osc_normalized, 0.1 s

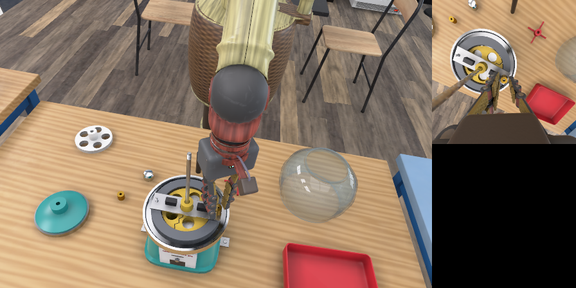R 709 100 886, 1 0 -100, -60 80 0, 22. Base. Camera 1051 134 1422, -68 -11 -73, -26 96 9

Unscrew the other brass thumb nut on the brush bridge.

[0.000, 0.000, 0.000, 0.000, 0.000, 0.000, 0.85, 0.000, 0.000, 0.000]
